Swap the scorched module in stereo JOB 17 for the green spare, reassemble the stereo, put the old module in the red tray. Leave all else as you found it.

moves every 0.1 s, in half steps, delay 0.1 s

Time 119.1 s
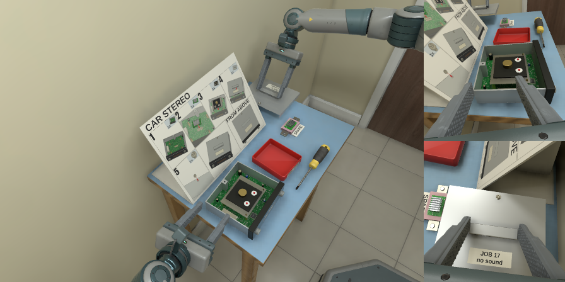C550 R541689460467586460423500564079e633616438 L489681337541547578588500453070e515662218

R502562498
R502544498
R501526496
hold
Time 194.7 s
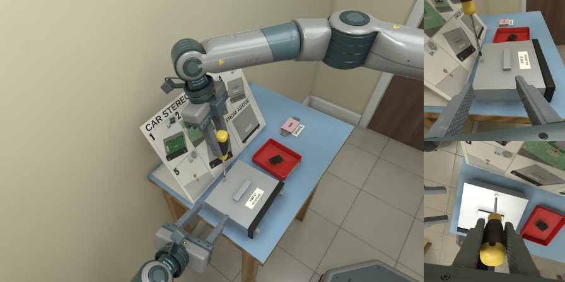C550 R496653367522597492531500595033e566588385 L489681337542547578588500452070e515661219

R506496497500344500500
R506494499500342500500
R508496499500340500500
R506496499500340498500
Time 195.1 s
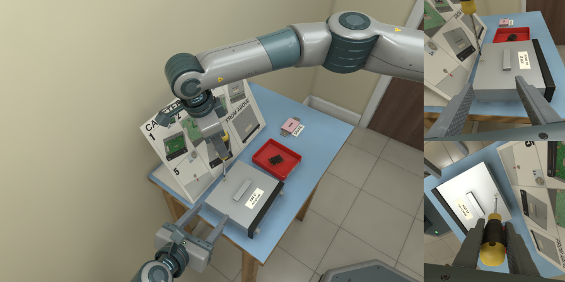C550 R497652367520597512449500586033e566585383 L489681337542547578588500452070e515661219

R508496499500340498500
R506496499500342498500
R506496499498342498500
R508496501500342498500
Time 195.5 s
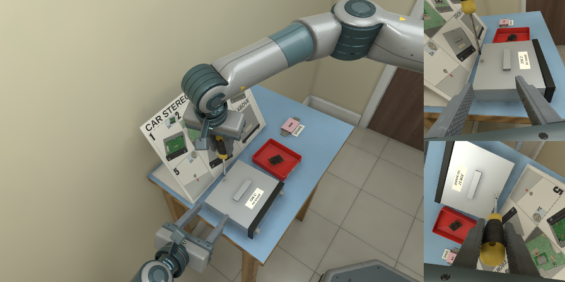C550 R497652367504597524401500516033e570582391 L489681337542547578588500452070e515661220

R508496501500340498500
R506496501500340500500
R506496501500342500500
R505496503500348500500
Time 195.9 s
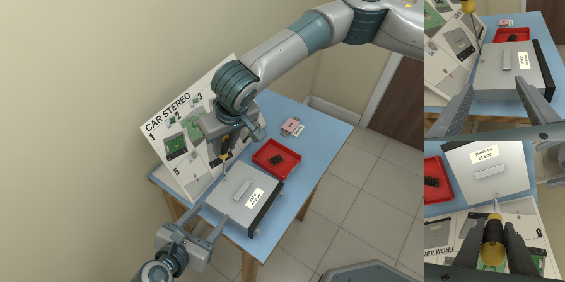C550 R497652367485597518424500435033e578582403 L489681337542547578588500452070e515661220

R505496503500354500500
R504496501500388500500
R504496501500430500500
hold
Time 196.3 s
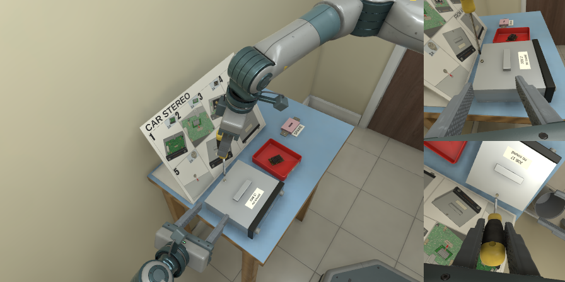C550 R498652367477597504482500402033e585584411 L489681337542547578588500452070e515661219

hold
hold
hold
R504508501500500502500
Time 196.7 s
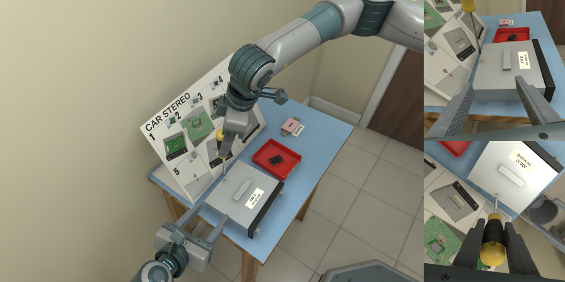C550 R498652367477597504485500401033e585584411 L489681337542547578588500452070e515661219

R504518499
R504524499
R502522500
R502518500
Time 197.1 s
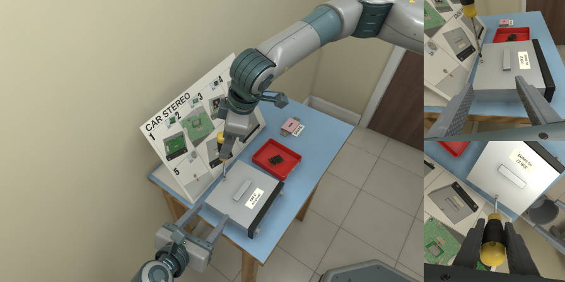C550 R498655367476597504485500401033e585586412 L489681337542547578588500452070e515661219

R502516500498506500500
R502510500498542500500
R502506500500582500500e472510470
R502502500502620500500
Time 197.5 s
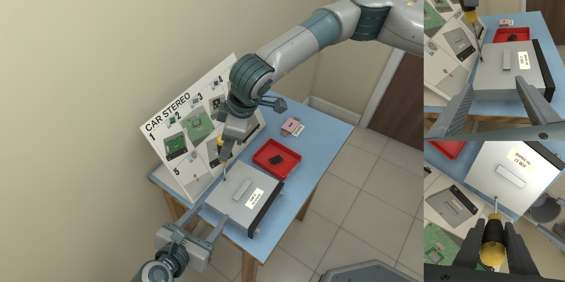C550 R498657367477597507468499405033e584587410 L489681337542547578588500452070e515661219

R502502498502642500500
R502502500502654502500
R502502500502658502500
R502502502502660502500
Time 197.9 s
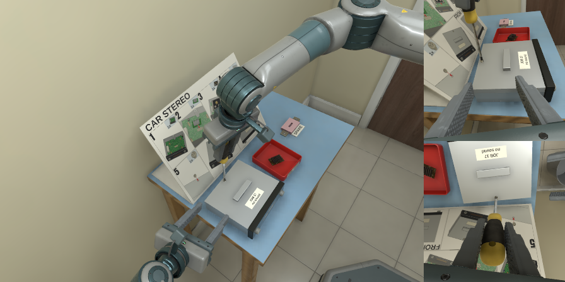C550 R497657366490597521410500455033e575587400 L489681337542547578588500453070e515661220

R502502502502660502500
R502502502502662502500
R502502502502662502500
R502502502502662502500
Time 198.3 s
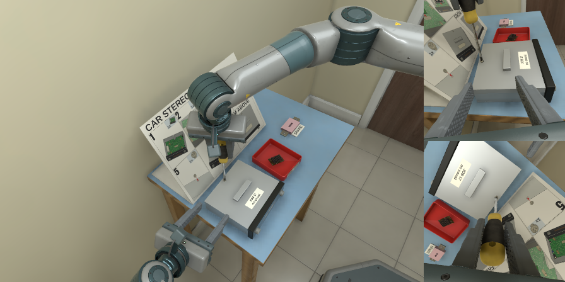C550 R497657367510597522408501540033e568589388 L489681337542547578588500452070e515661220

R502502502502660502500
R502502502502660500500
R503502504502660500500
R505502503502660500500
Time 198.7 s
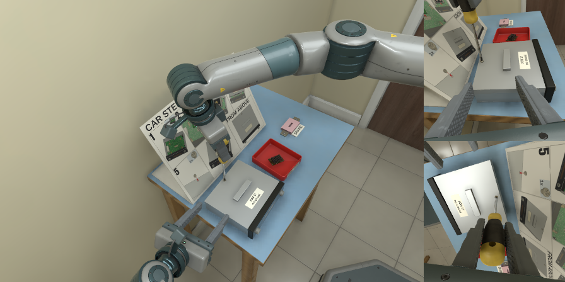C550 R496657367524597506471501596033e564591381 L489681337542547578588500452070e515661220

R505502503502660500500
R505502503502658500500e525488549 Le499502506
R505502503502654500500e537472566
R505502503502650500500
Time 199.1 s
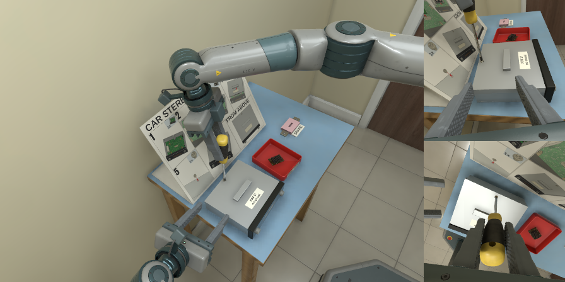C550 R496657367521597487553500585033e568590387 L489681337542547578588500452070e515661220

R506502503500646500500
R506502503500642500500
R506502503500640500500e560482581
R506502501500634498500
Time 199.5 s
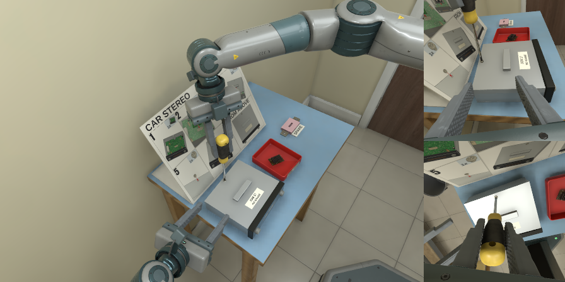C550 R497657368505597476597500524033e577587402 L489681337542547578588500452070e515662220

R504502501500604498500
hold
R504502499500528500500
R504502499
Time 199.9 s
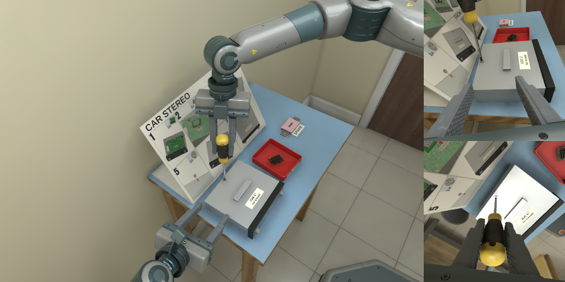C550 R497657368495597475598500480033e582585408 L489681337542547578588500452070e515662220

hold
hold
R504492499
R504482499500494500500
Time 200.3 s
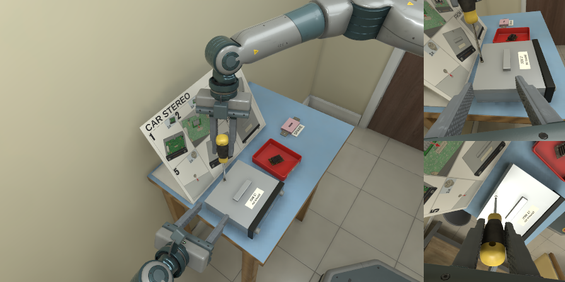C550 R497657368495597476598500478033e582584409 L489681337542547578588500452070e515662220

R502476500502460500500e476510475
R502472500502422500500
R502478498500388500500
R502486498500372500500
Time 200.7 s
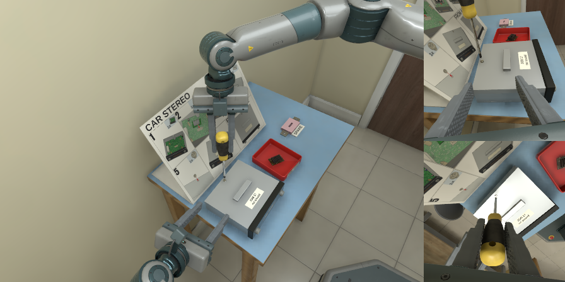C550 R497654368503597476599500510033e578585404 L489681337542547578588500452070e515662219

R502492498500364500500
R502494498500360500500
R504496497500356500500
R504496497500354500500
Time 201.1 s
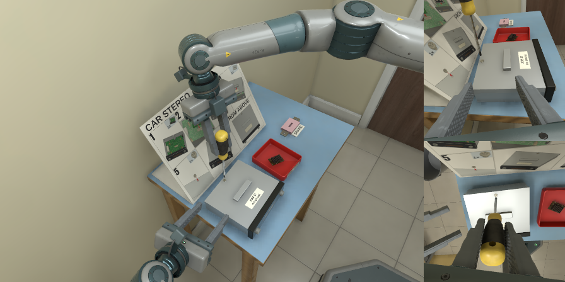C550 R496653368519597484566500575033e569586390 L489681337542547578588500452070e515662219

R506496497500350500500
R506494497500346500500
R506494497500342500500
R506496497500342500500
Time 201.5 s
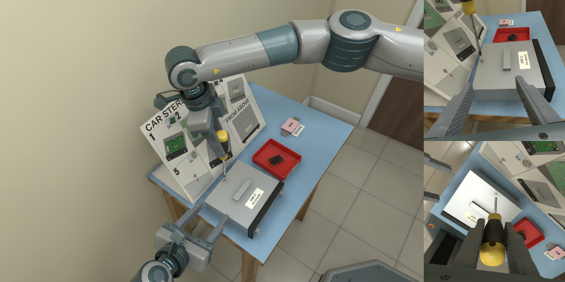C550 R497653367524597503489499599032e565585381 L489681337542547578588500452070e515662220

R506496499500342500500
R506496499500342498500
R506496499500340498500
R506496499498340498500
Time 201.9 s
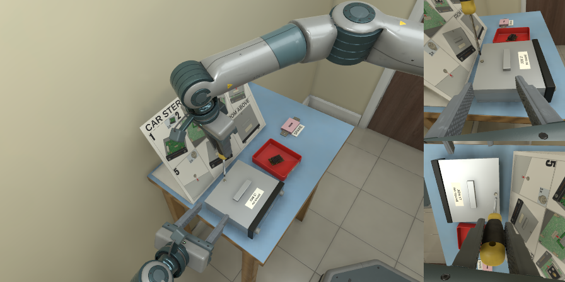C550 R497652367513597521417499556032e567581385 L489681337542547578588500452070e515662220

R506496499498340498500
R508496501498342498500
R508496499500342498500
R506496501500344500500
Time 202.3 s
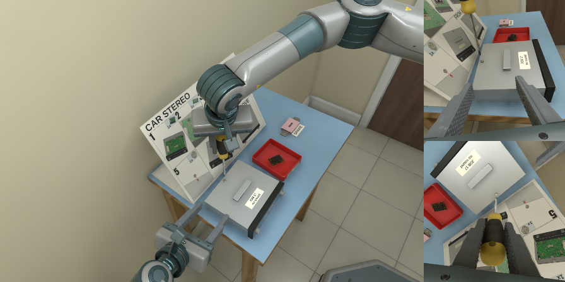C550 R497652367493597523404500473032e574579397 L489681337542547578588500452070e515662220

R506496501500346500500
R505496503500350500500
R504496501500356500500
R504496501500384500500
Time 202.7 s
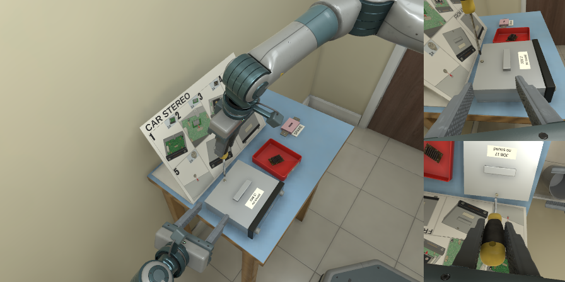C550 R497652367479597511454500411032e582580408 L489681337542547578588500452070e515662220

R504496501500426502500
hold
hold
hold
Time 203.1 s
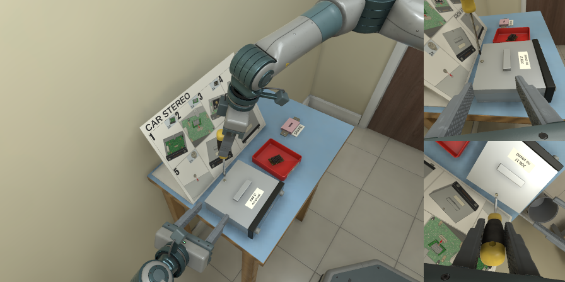C550 R498652367476597503484499401032e586582412 L489681337542547578588500452070e515662219

hold
R504500499
R504508499
R502518500
R502524500
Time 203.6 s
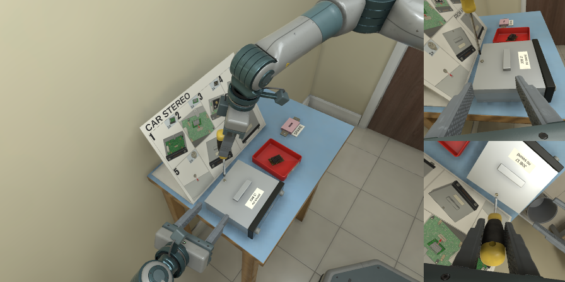C550 R498653367476597503485500401032e586583412 L489681337542547578588500452070e515662220

R502522500
R504520499
R504514499500506500500
R504510499500542500500
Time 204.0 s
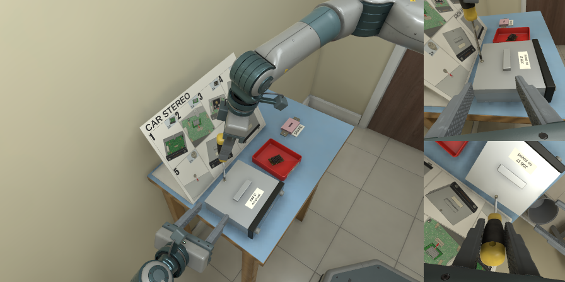C550 R498656367476597503484500401032e585585412 L489681337542547578588500452070e515662220

R502504500500582500500
R502502500500618500500
R502502498500638500500
R502502500500648500500
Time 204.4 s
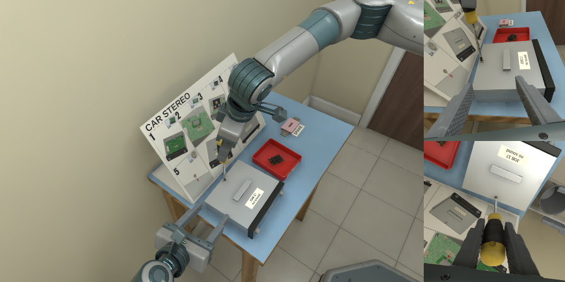C550 R497657367479597513445499416033e580583405 L489681337542547578588500452070e515662220

R502502500500654500500
R502502500500658500500
R502502500502660502500
R502502500502662502500
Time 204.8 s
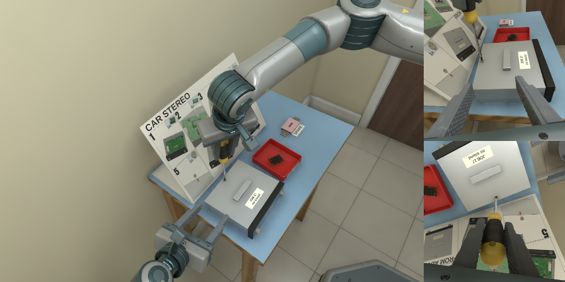C550 R497657367496597523401500484033e571584394 L489681337542547578588500452070e515662220

R502502500502662500500
R502502502502662500500
R502502502502660500500
R504502501502660500500
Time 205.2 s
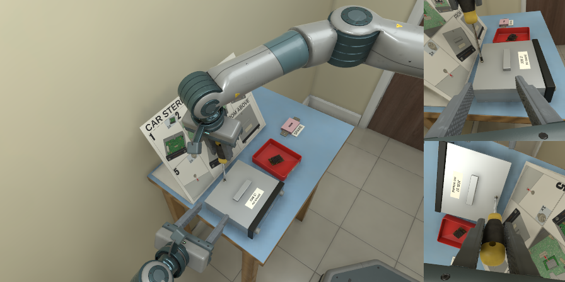C550 R496657367516597518424501566033e566587383 L489681337542547578588500452070e515662220

R504502501502660500500
R505502503502660500500
R505502503502658500500
R505502503502654500500e522506541
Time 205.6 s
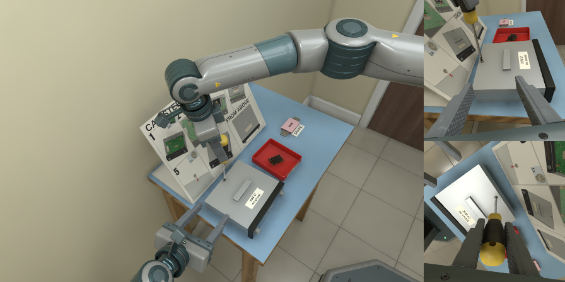C550 R496657367524597500501500600033e565590382 L489681337542547578588500452070e515662220

R505502503502650500500e534480560
R506502503500648500500
R506502503500646500500e552470584
R506502503500644500500
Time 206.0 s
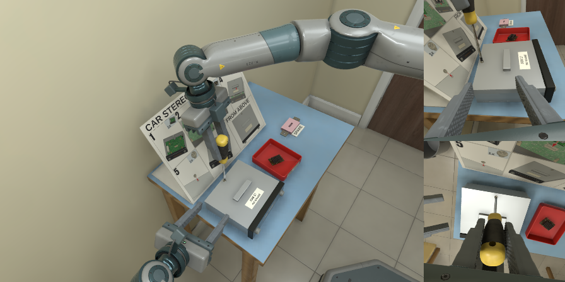C550 R497657367517597482573500568033e571587394 L489681337542547578588500452070e515661220

R506502501500640498500
R506502501500636498500
R506502501500610498500
R504502499500570500500
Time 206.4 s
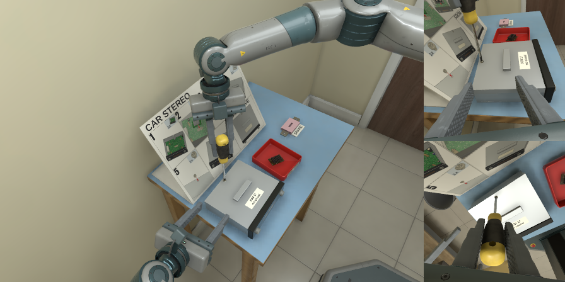C550 R497657368500597475600500500033e580582406 L489681337542547578588500452070e515662220

R504502499
hold
hold
hold
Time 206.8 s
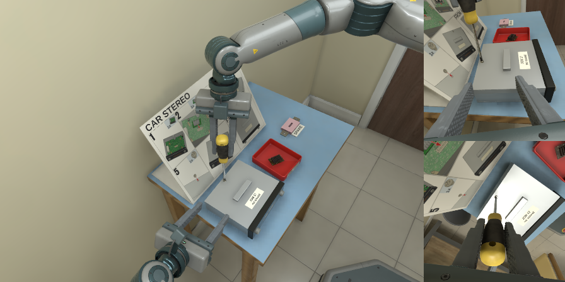C550 R497657368495597476598500478033e582581408 L489681337542547578588500452070e515662220

R504500499
R504492501500500500500
R504482499500494500500
R502476500502460500500e477516477
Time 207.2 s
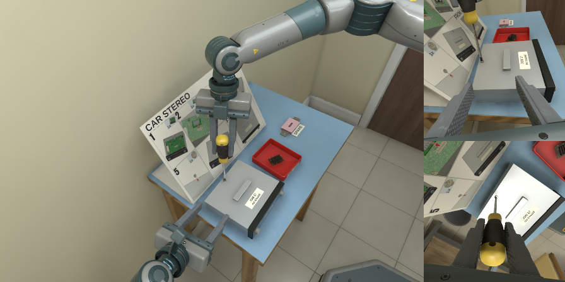C550 R497657368495597476598500478033e582581408 L489681337542547578588500452070e515662220

R502472500502420500500e460522455
R502478498500388500500e442526433
R500486500500372500500
R502492498500366500500
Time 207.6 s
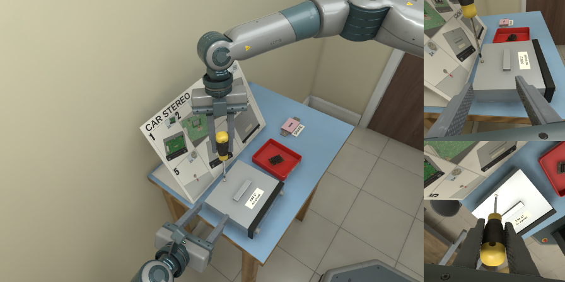C550 R497653368505597476598500519033e576583400 L489681337542547578588500453070e515662219

R504494497500360500500
R504496497500356500500
R504496497500352500500
R504496497500350500500
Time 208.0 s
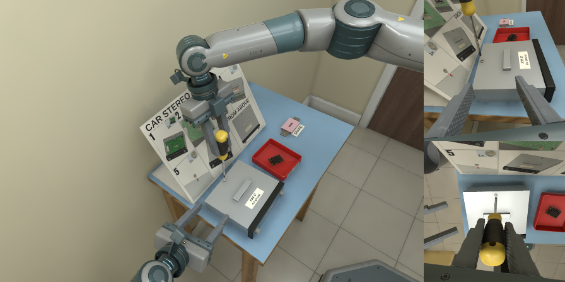C550 R496653367520597486558500581033e567585386 L489681337542547578588500452070e515662219

R506496497500346500500
R506494497500344500500
R506496497500342500500
R506496499500342500500
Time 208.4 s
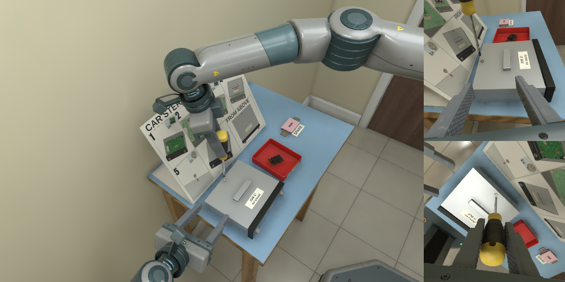C550 R496653367523597506479499598033e565583381 L489681337542547578588500452070e515662220

R506496499500340498500
R506496499500340498500
R506496499500340498500
R508496499498342498500
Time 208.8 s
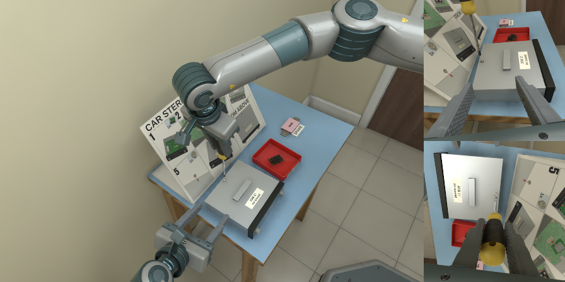C550 R497653367511597522412499547033e568579387 L489681337542547578588500452070e515662220

R508494501498342498500
R508496501498342498500
R506496501500344500500
R506496501500346500500
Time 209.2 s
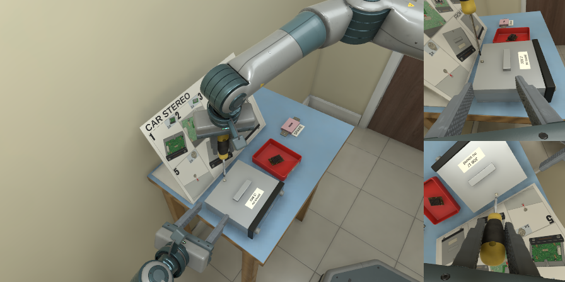C550 R497652367491597522407500463033e576577399 L489681337542547578588500452070e515662220

R504496501500350500500
R504496501500354500500
R504496501500384500500
R504496501500426502500
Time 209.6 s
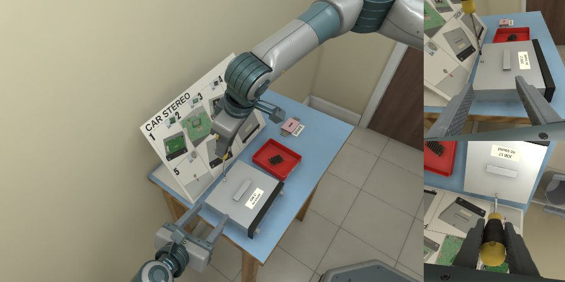C550 R497652367478597508463499407033e584580410 L489681337542547578588500452070e515662220

hold
hold
hold
hold
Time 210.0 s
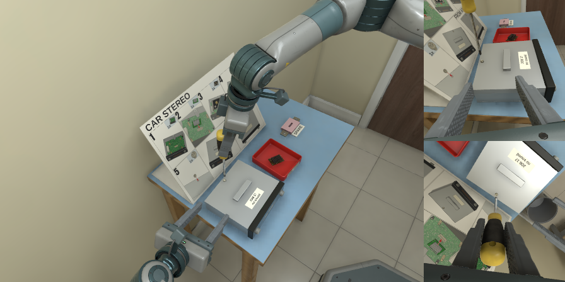C550 R498652367476597503485499401033e585581411 L489681337542547578588500452070e515662219

R502500502
R502510502
R502520502
R502524500
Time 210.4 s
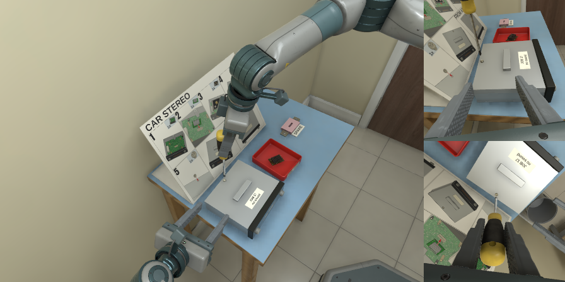C550 R498653367476597503485499401033e585582411 L489681337542547578588500452070e515662220

R502522500
R502516500500500502500
R504514501500508502500
R504508501500542502500
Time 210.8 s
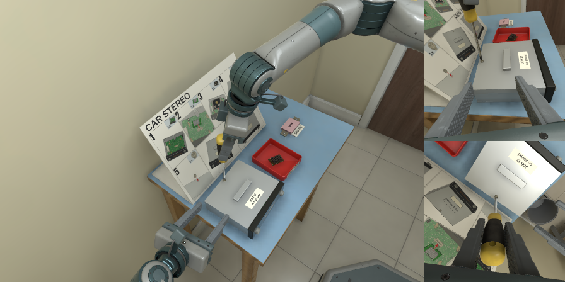C550 R497657367475597503484499401033e585584411 L489681337542547578588500452070e515662220

R504504499500582500500
R502502498502618500500
R502502498502638500500
R502502500500648500500
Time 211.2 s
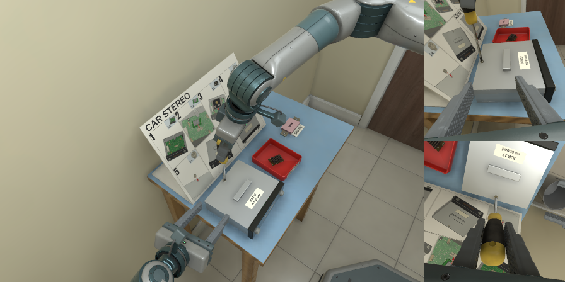C550 R497657367481597515437500422033e580582405 L489681337542547578588500452070e515662220

R502502500500654500500
R502502502500658502500
R502502500502660502500
R502502500502660502500
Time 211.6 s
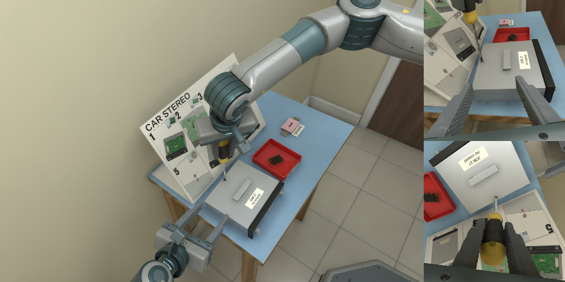C550 R497657367499597524400500495033e571583393 L489681337542547578588500452070e515662220

R502502500502660502500
R502502502502660502500
R502502502502662502500
R502502502502662500500
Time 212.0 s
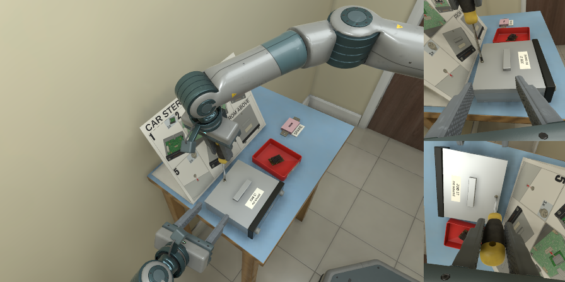C550 R497657367518597517432500573032e565586383 L489681337542547578588500452070e515662220

R503502504502662500500
R504502501502658500500
R505502503502656500500
R505502503502652500500e520502546 Le499500508
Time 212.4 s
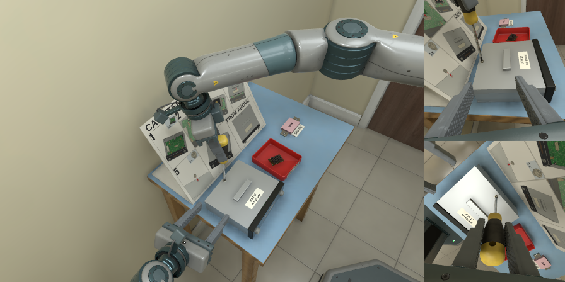C550 R496657367525597497511500599032e565589381 L489681337542547578588500452070e515662220

R505502503500650500500e531488562
R505502503502648500500
R505502503502646500500
R505502503500644500500
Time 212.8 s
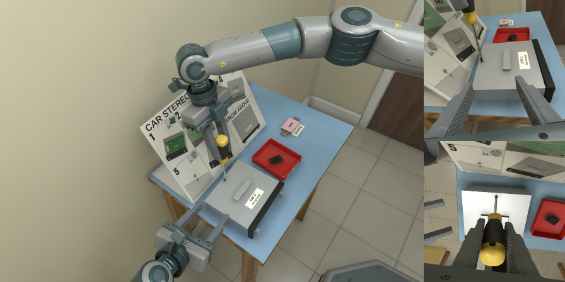C550 R497657367515597480579500561032e571587393 L489681337542547578588500452070e515662220

R506502503500640500500
R506502501500636500500
R506502501500610500500
R504502501500570500500
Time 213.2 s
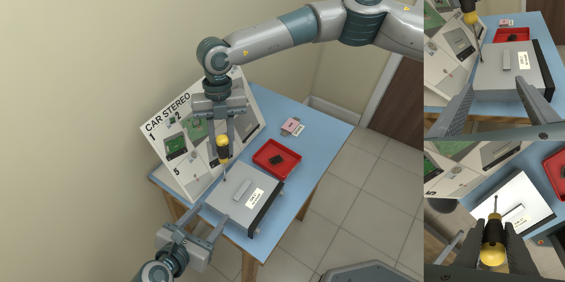C550 R497657368498597475600500493032e581584406 L489681337542547578588500452070e515662220

hold
hold
hold
R504502499
